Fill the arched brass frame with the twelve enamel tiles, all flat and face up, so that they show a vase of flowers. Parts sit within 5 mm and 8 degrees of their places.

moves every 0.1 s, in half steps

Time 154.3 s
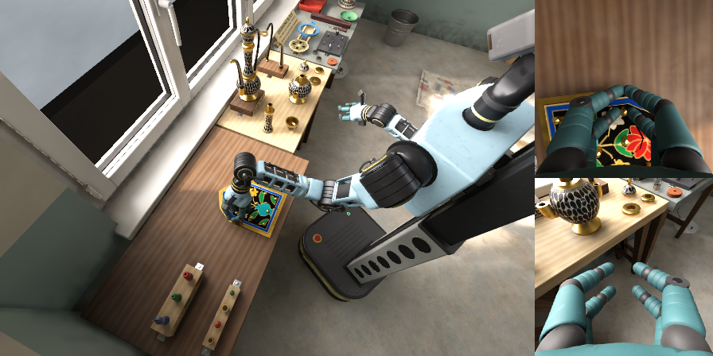C561 R598700450466562571591502542024t519480631i519520631m481520631r481480631e682684374 L483708329482593469413500550000t519506630i519493630m481488632r481512632e564682336

L502506499
L502504499
hold
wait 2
Lt500501500i500501499m500505498r500495498
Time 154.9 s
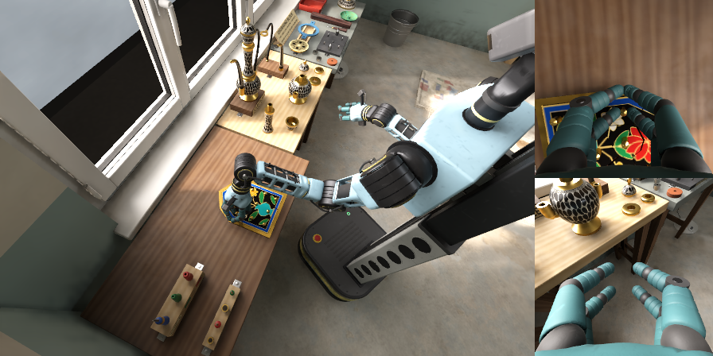C561 R598700450466562571591502542024t519480631i519520631m481520631r481480631e682684374 L483709329482593469413500550000t519506630i519493630m481488632r481512632e565682336

Lt500509501i500492501m500496499r500504499
Lt500519501i500482501m500487500r500513500
Lt500520501i500480501m500484500r500516500
Lm500487500r500514500
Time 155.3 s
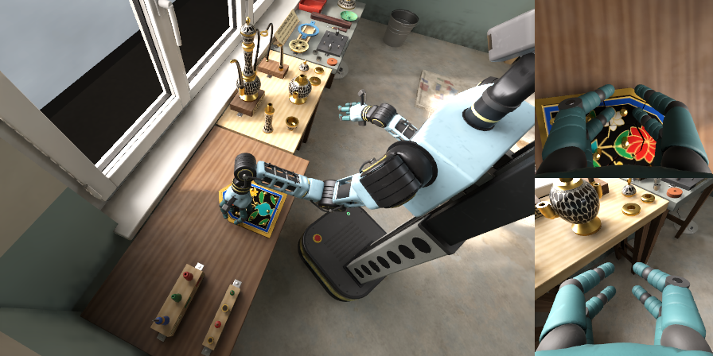C561 R598700450466562571591502542024t519480631i519520631m481520631r481480631e682684374 L483709329482593469413500550025t519522632i519480631m481479632r481521632e565682336

hold
Lt500502499
Lr500501500
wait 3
L502498499
L502490499
